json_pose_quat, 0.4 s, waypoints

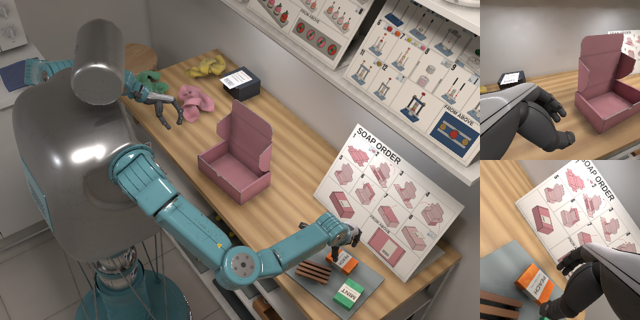R 525 -509 900, 2 -11 -99, 98 19 0, 64, tips 15 8 125, 21 87 126, 4 87 126. L 375 211 943, 1 -62 -79, -100 -2 0, 29, tips 15 -25 125, 21 -69 125, 4 -69 125. Base. Camera -255 -1020 2170, 42 56 -72, 81 -58 2
{"right": {"position": [0.525, -0.509, 0.900], "rotation": [0.043, 0.634, 0.771, -0.037], "gripper": 0.064, "thumb": [0.015, 0.008, 0.125], "index": [0.021, 0.087, 0.126], "middle": [0.004, 0.087, 0.126]}, "left": {"position": [0.375, 0.211, 0.943], "rotation": [0.228, 0.676, -0.661, 0.233], "gripper": 0.029, "thumb": [0.015, -0.025, 0.125], "index": [0.021, -0.069, 0.125], "middle": [0.004, -0.069, 0.125]}, "base": [0.000, 0.000, 0.000]}

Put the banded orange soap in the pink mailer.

{"right": {"position": [0.527, -0.516, 0.899], "rotation": [0.054, 0.633, 0.771, -0.044], "gripper": 0.068, "thumb": [0.015, 0.005, 0.125], "index": [0.021, 0.088, 0.126], "middle": [0.004, 0.088, 0.125]}, "left": {"position": [0.374, 0.210, 0.943], "thumb": [0.015, -0.025, 0.124]}}
